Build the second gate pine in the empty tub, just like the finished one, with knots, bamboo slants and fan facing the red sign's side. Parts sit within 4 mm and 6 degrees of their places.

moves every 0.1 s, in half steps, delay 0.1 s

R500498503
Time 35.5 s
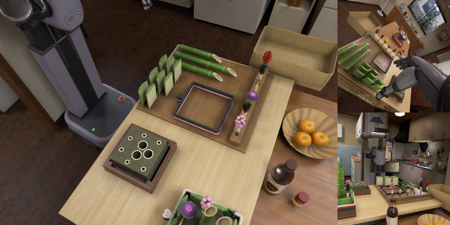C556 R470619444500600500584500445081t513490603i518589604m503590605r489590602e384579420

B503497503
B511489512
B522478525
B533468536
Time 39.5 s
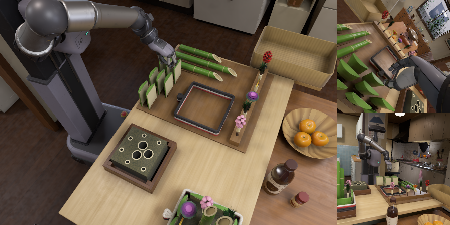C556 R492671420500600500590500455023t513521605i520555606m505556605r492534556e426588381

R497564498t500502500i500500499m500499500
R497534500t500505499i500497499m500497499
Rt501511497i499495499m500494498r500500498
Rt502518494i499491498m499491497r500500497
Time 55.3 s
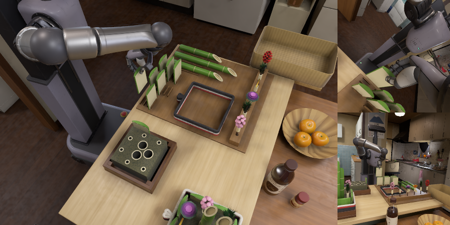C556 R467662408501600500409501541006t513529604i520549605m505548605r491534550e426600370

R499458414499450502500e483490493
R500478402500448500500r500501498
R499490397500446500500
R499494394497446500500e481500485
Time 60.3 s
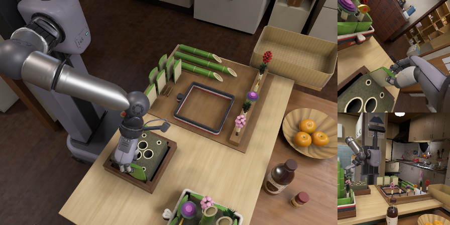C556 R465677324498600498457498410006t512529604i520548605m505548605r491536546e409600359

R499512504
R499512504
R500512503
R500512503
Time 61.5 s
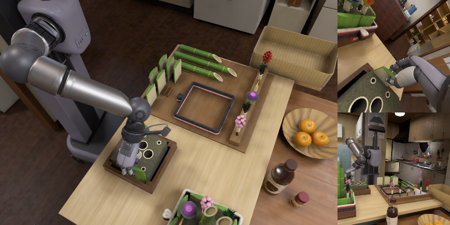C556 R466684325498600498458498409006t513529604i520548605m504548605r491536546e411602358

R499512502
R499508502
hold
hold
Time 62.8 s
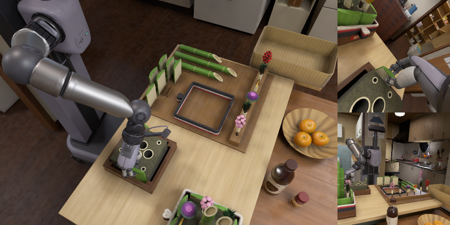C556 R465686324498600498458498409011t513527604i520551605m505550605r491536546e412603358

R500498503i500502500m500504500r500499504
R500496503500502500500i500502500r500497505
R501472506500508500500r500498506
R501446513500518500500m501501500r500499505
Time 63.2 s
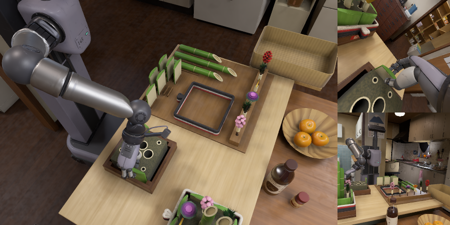C556 R465686324498600498457498410018t513524604i520554605m505554605r491535549e412603358

R504440537500530500500r500500504
R505450562500542500500
R509472585500550500500
R511486596500554500500
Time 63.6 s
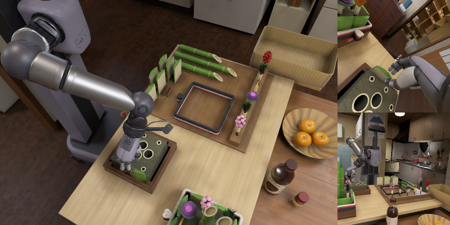C556 R466679328498600499446498416019t513524604i520555605m506555605r491534555e413600360

R510494600500554500500
R511496603501556498500
R508496603503556500500
R510496605503556500500
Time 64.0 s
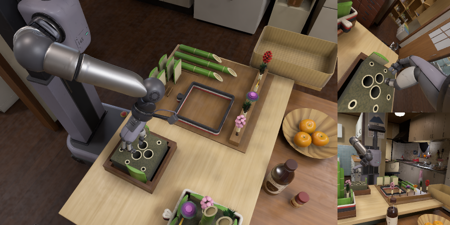C556 R468677343499600499425498434019t513524604i520555605m506555605r491534555e420599365

R510498605502556501500
R510498605500556500500
R511498603500556500500
R510498605500554500500
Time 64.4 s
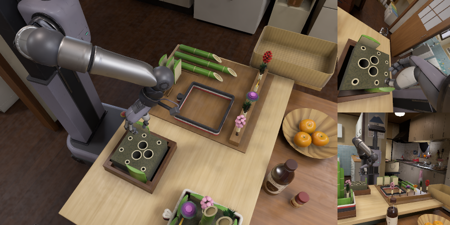C556 R469677358499600500409499459019t513524604i520555605m506555605r491534555e425600369

R509498602500554500500
R510496605500556500500
R511496603500556500500e524496529
R511496603501556498500
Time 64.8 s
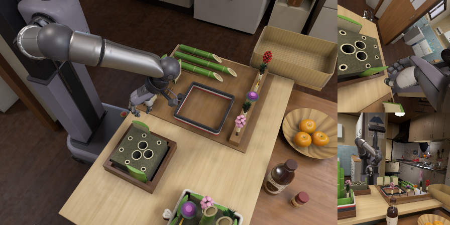C556 R471677374499600500401499487019t513524604i520555605m506555605r491534555e430600373

R511498603501556498500
R510498605500556500500e513510506
R508502603500556500500e510522492
R509506599500554500500e507532483
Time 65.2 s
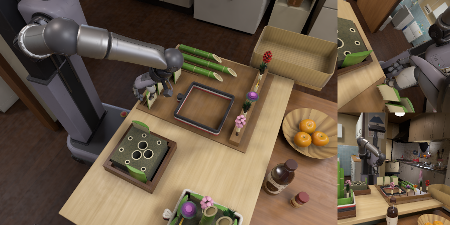C556 R473677389500600500401500517019t513524604i520555605m506555605r491534555e433599377

R507520583500546500500e508540479
R505534562500536500500e509544480
R502532538500524500500e509536484
R501522520
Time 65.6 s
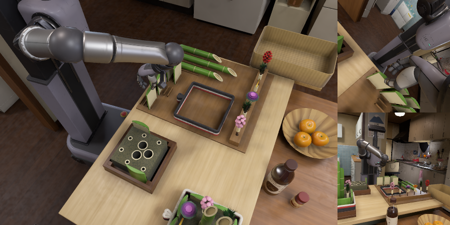C556 R474679403500600500409500541019t513524604i520555605m506555605r491534555e435605374

hold
hold
hold
hold
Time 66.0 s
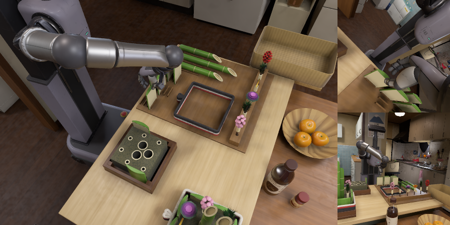C556 R475682405500600500412500547019t513524604i520555605m506555605r491534555e435608373

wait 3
R498510503
R498520503500498500500e503518492
R498530503e505528489
R498532503e505530489
R499524502e503522492
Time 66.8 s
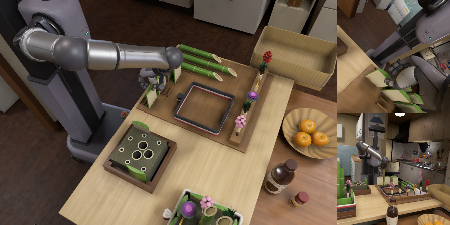C556 R475684405500600500411500546019t513524604i520555605m506555605r491534555e436610372

hold
hold
Rt500503500i500497500m500496500
Rt500504500i500496500m500495500
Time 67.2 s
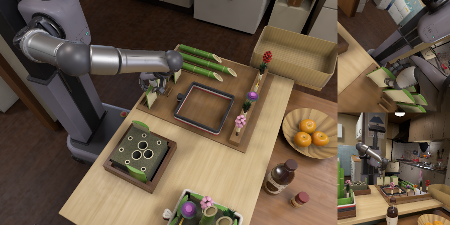C556 R474688405500600500411500546019t513524604i520555605m506555605r491534555e436612371

Rt500504500i500496500m500495500
Rt500504500i500496500m500496500
Rt500501500i499500500m500499500
Rt500505498i499498499m500497498
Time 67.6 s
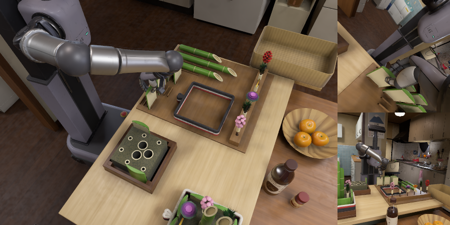C556 R475688405500600500411500546010t513528604i520551605m506550605r491534555e436612371

Rt501511496i499495498m499495497r500500498
Rt501514495i499493498m499493497
R499494502r500500498
R499466502r500500498
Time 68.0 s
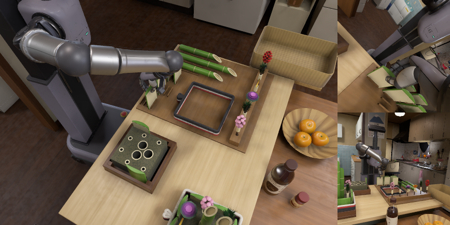C556 R474688405500600500411500546007t513530603i520550605m505549604r491534554e436612371

R499432502r500500498
R499392502i499494498r500500498
R498370503r500500498
R499370502500490500500
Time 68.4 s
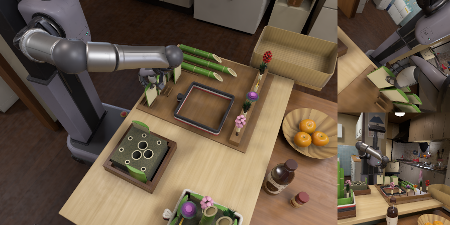C556 R475680405500600500411500546007t513530604i520549605m505549605r491534551e434609371

R500386497500480500500r500501498
R500412490500466500500
R500436483500456500500
R501454474500450500500r500501498
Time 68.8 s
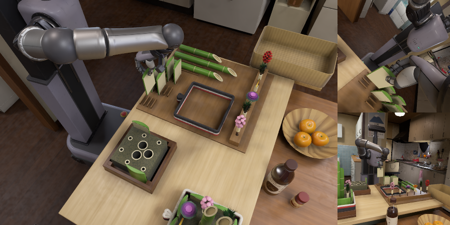C556 R475662404500600501408500539007t513530604i520549605m505549605r491535549e431602373

R503468468500448500500
R503476461498448499500
R504484456498446499500
R502490455498446499500
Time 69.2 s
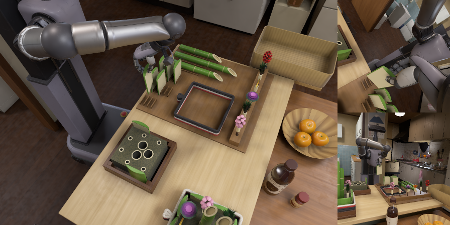C556 R475656400500600501401500513007t513530604i520549605m505549605r491536547e431600374

R503494453499446502500e494484508
R503496453499446502500e493472517
R503498453499446502500e488460524
R503498453498446499500e484458526
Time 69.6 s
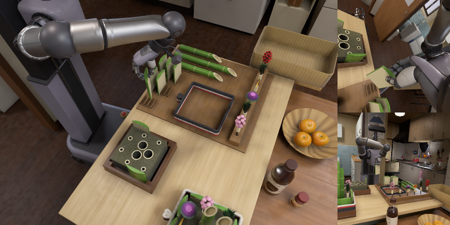C556 R476655392500600501401500485007t513530604i520549605m505549605r491536547e431599375

R503498453498446499500e482458526
R503496453498446499500e480458525
R503496453500446500500e480466518
R503496453500446500500e478476504
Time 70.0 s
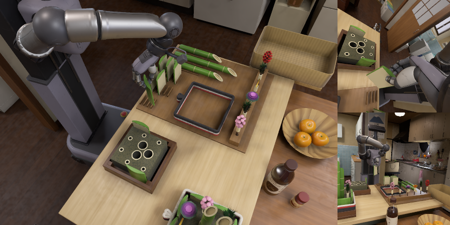C556 R476655385500600500410500457007t513530604i520549605m505549605r491536547e428592379

R503498453500446500500
R503498453500446500500
R502498452498448499500
R503498453498448499500
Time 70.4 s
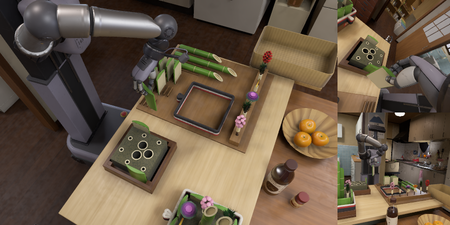C556 R477655377500600501425501433007t513530604i520549605m505549605r491536547e425589378

R503496453498448499500
R503498453500446500500
R503496453500446500500i499493498
R503498453500446500500
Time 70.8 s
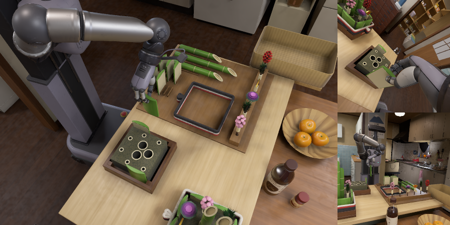C556 R477655370500600501447501415007t513530604i520549605m505549605r491536547e420589374

R503498453498446499500
R503498453498446499500
R503498453498446499500
R503496453498446499500e454518458
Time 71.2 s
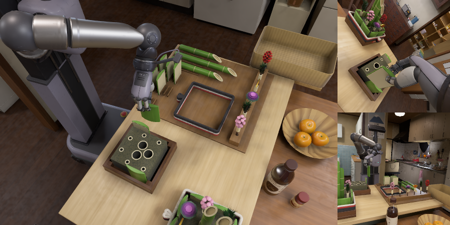C556 R478655362500600501473501404007t513530604i520549605m505549605r491536547e413589369

R505498455499446502500e452522457
R505496455500446500500
R505498455500446500500
R503496453498448499500
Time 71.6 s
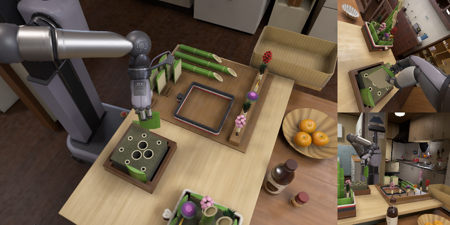C556 R479655355500600501501501400007t513530604i520549605m505549605r491536547e406592363

R503498453498448499500
R503498453498448499500
R503498453500446500500
R503498453500446500500
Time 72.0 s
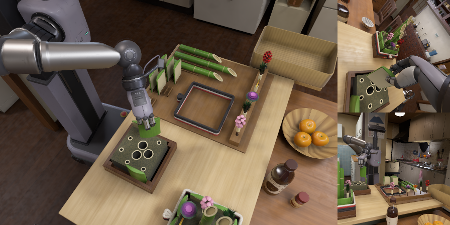C556 R479654347500600500529500404007t513530604i520549605m505549605r491536547e398596358

R503496453498446499500
R504498452498446499500
R503498453498446499500
R504502452498446499500
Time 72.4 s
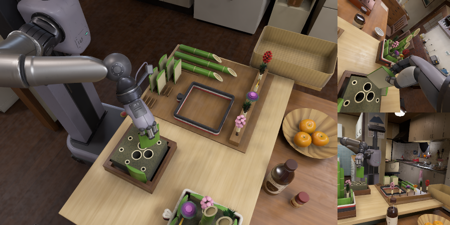C556 R480654340500600501555500416007t513530604i520549605m505549605r491536547e391602353

R503506453498448499500t500512496i498493497
R504512456498448499500
R503522461500448500500
R504542466500456500500
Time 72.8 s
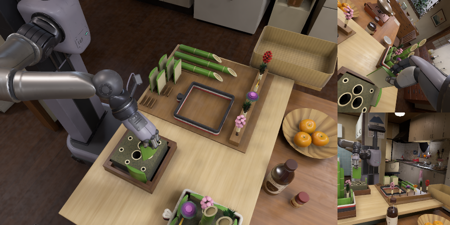C556 R481655332500600500576500435007t512530604i519549605m505549605r491536547e387608350

R502562472500466500500
R501572481498478499500
R500570490
R498550499
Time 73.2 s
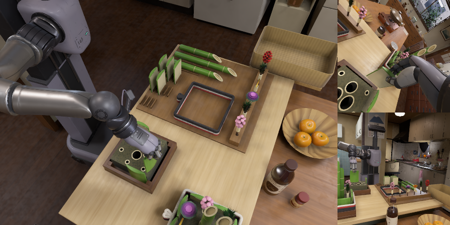C556 R481663327500600501588500452007t511529604i519549605m505549605r491536547e386613348

R499530502
R499510504500500500500
R500502503
hold
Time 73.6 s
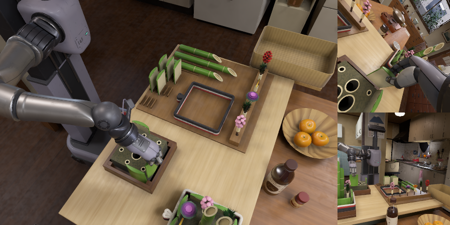C556 R481670327501600500589500454007t511529604i519549605m505549605r491536547e386615348

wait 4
R499500504
R498504506
R497508508500500497500
R497512508501500496500t502513496m500495498
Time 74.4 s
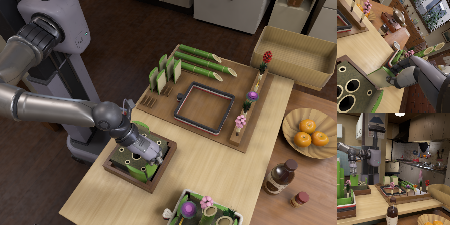C556 R481670327500600500589500454007t511529604i519549605m505549605r491536547e386615348

R495514507
R495514507501500496500
R497514505
R497512505
